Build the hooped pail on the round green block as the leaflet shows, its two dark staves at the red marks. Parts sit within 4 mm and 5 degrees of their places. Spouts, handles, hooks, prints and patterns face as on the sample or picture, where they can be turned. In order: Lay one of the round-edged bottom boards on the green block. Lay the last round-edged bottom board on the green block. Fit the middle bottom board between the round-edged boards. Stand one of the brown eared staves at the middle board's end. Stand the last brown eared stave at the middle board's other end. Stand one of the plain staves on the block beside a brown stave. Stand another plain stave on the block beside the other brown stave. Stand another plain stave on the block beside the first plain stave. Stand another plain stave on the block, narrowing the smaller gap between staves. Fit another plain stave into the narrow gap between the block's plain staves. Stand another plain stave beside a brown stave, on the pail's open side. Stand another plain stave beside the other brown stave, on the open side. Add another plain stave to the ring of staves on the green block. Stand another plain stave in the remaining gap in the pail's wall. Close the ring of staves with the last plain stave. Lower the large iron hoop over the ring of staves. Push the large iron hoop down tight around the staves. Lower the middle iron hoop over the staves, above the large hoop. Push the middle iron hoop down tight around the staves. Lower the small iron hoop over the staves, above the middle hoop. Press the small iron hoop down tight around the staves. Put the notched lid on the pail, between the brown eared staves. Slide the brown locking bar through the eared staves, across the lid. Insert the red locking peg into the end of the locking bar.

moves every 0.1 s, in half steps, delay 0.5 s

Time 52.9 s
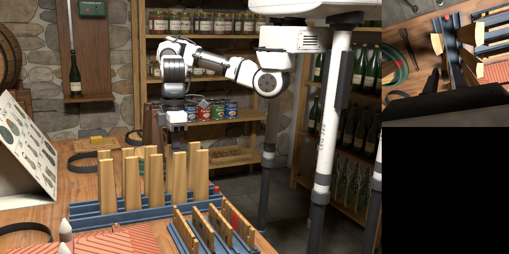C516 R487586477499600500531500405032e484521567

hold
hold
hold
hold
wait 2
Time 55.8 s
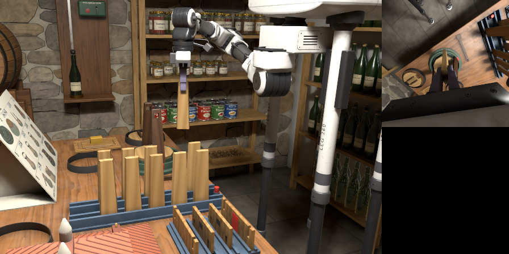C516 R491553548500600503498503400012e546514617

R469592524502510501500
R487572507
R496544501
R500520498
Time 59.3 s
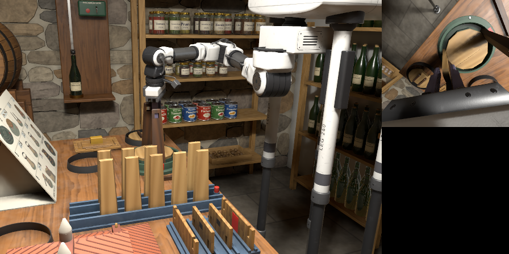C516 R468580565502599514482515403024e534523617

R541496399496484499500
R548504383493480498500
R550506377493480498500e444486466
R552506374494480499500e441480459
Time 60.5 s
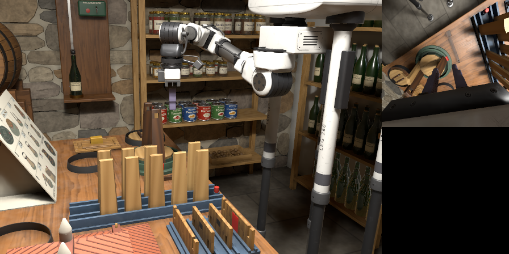C516 R487563516500600507509507401032e510510597

R524538445496488499500e467510450
R510536475
R502526493498498500500
hold
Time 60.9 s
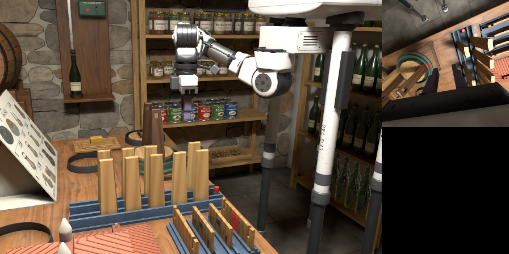C516 R498565491500600503523503403032e493511578

hold
R500500500
hold
hold
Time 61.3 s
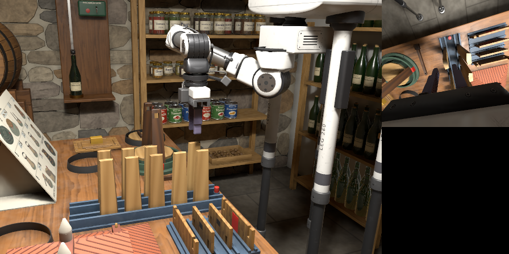C516 R502572482500600501530501405032e489512571

R500518502
R500538502500498500500
R500552500
R500552500
R500544500
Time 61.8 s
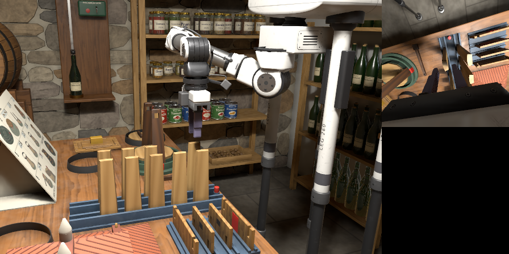C516 R502573482500600500530500405032e489513571

R500530500
R500516500
hold
hold
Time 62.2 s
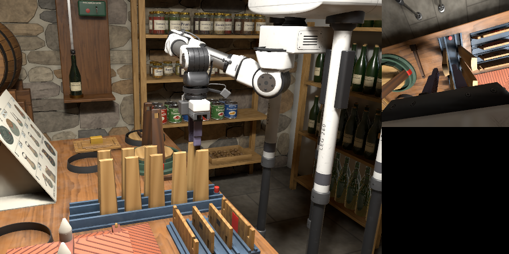C516 R502582482500600500531500405032e487517571

R498500500500500500468
hold
R500500500
hold
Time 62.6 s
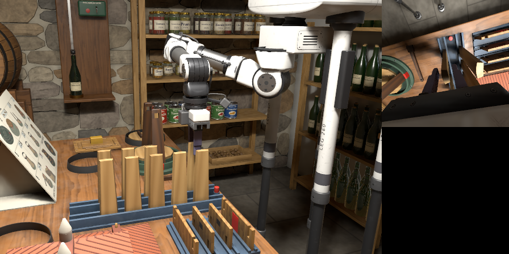C516 R502586482500600500531500405032e486519570

hold
hold
hold
hold
R500476500
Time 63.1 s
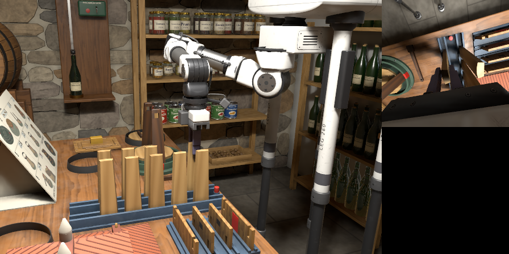C516 R502586482500600500531500405013e486519570

R498448500500504500500
R499418502498524500500
R498402509500550500500e520464516
R492398525500576500500e528470530
R484408543500590498500e538472546
R476432563500598498500e543490566
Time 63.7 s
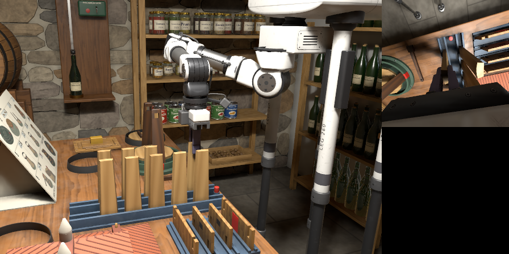C516 R502583482500600500531500405012e487517571

R474456578500598498500e553496576
R468480590500598498500e570494584
R464494597501598498500e587484586
R465500601501598498500
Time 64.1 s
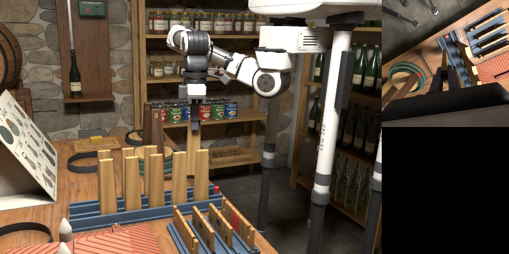C516 R500564485499600500492500400012e493510577

R465504601501598498500
R464508599501598498500e571520565
R465518595501598498500e565524554
R468536582501598498500
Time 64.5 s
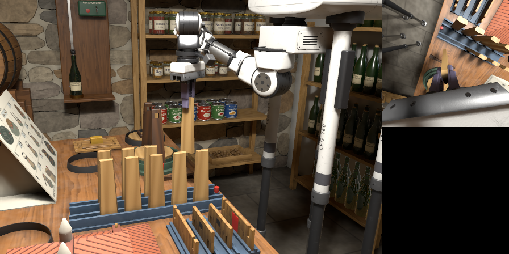C516 R495556501500600499430499428012e507508593

R475556568501596498500
R485572547501586498500
R491580529501574498500e514522515
R495566512502548500500e493542514
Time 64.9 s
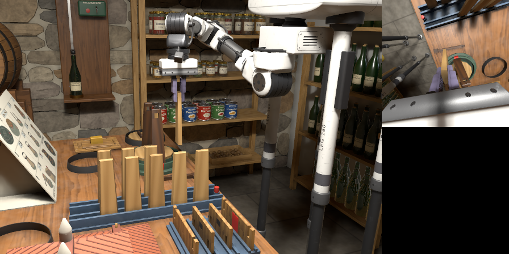C516 R488557521501600498401501489012e523510607

R499544502500524500500e490540511
R500520500
hold
hold
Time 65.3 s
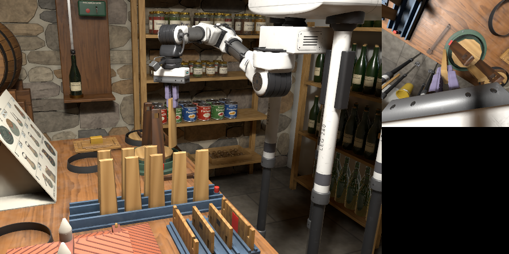C516 R483569534502600498414503551012e531511611

hold
hold
R491498506
R485502514500500498500
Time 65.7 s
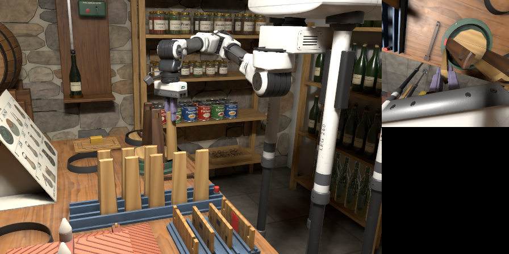C516 R483577535502600498424503565012e530516613

R485512514499500496500
R488524509497502495500
R489530507494500493500
R490530509492500492500
R492526508492500492500
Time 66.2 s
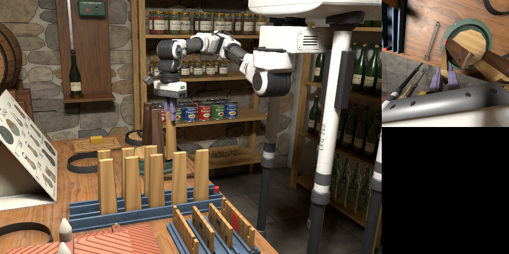C516 R481577536502600498423503564012e530517613

R492518508494500493500
R495510505
hold
hold
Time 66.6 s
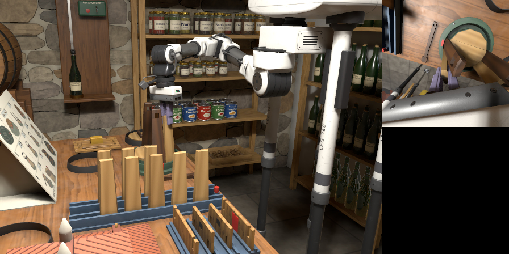C516 R479582538507600494424509564012e529521614

R500500500500500500512
hold
hold
hold
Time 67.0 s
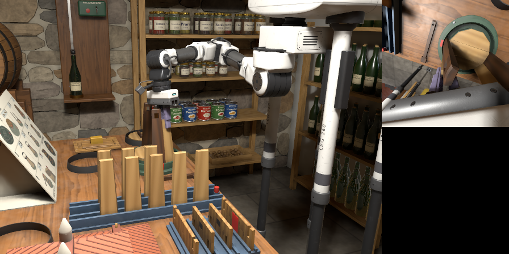C516 R478585539510599491424514564012e529524614

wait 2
R500498500
R498478500
R495454503
R492428508
R492414508
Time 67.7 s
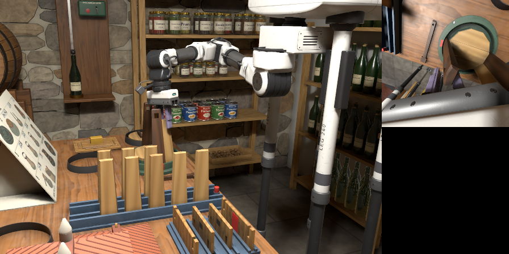C516 R478585539510599491424514564024e529524614

R492414502500504500500
R494428491502508500508
R495458462502512501500
R495484429504516501500
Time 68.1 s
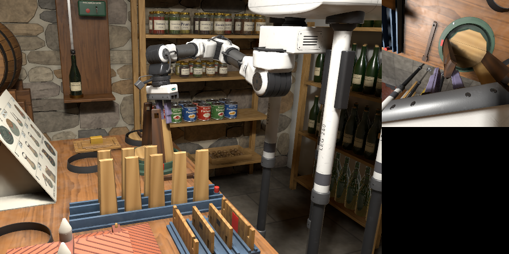C516 R477577540510599491424513564024e529520614

R494504399507522502500e422488451
R492512383507526502500e407496438
R493516376505526503500e401510429
R493516376505528505500e404506418
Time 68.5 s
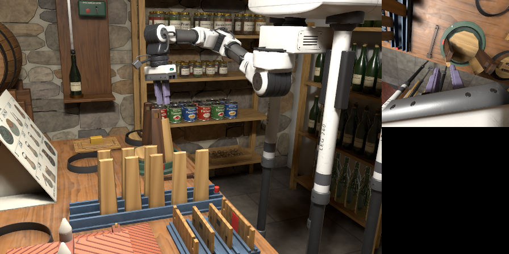C516 R476562538509599492427512568024e529513611

R494516374505528505500e408506409
R494516374505528505500e412508400
R493516376505526505500e423502393
R494516380505526505500e436494390
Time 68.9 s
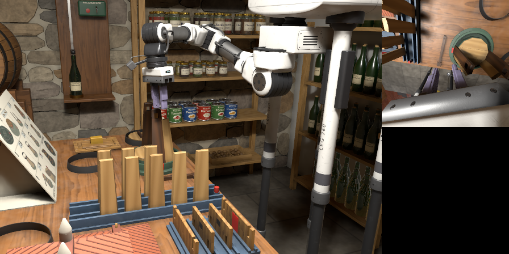C516 R474564515507600495439508579032e511511599

R495514394503524505500e447510400
R496514417503520503500e458522420
R496520451500512502500e474520453
R497522480500506502500e489510480
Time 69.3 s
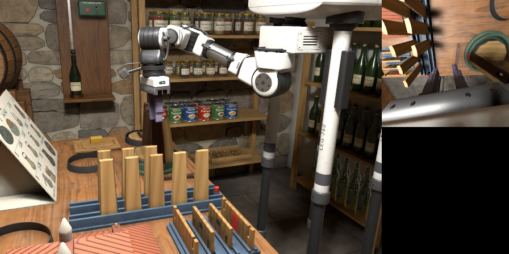C516 R473567490503600498456503590032e493512579

R499514496
hold
R500500500
hold
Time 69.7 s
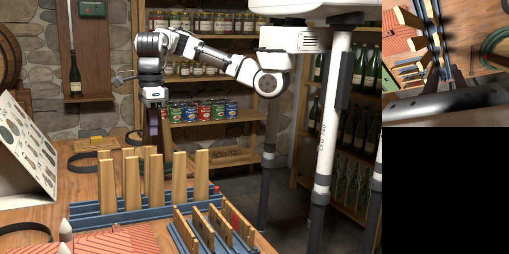C516 R472570472501600500468500595032e484514562

hold
R500518500500502500500
R498536500
R498552500500502500500
R498554500
R502546501
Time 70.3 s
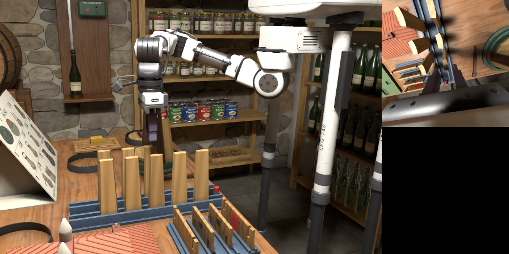C516 R472572472500600500469500595032e484515561

R500532502
R500516500
hold
hold
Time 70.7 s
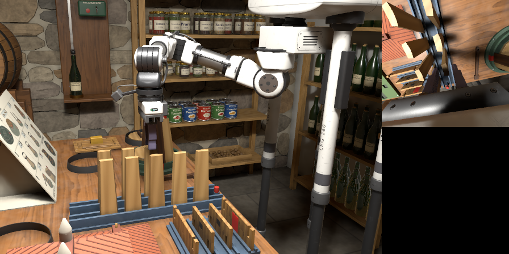C516 R471581472500600500470500596032e483519561

R500500500500500500468
hold
hold
hold
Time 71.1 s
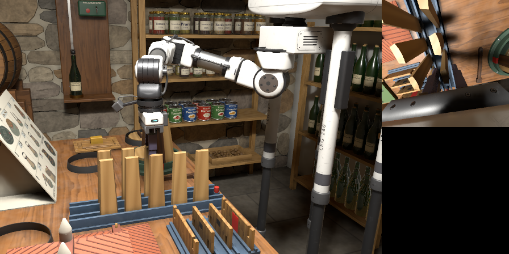C516 R472586472500600500470500596032e482521562

hold
hold
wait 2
R500476500
R500450502500502500500
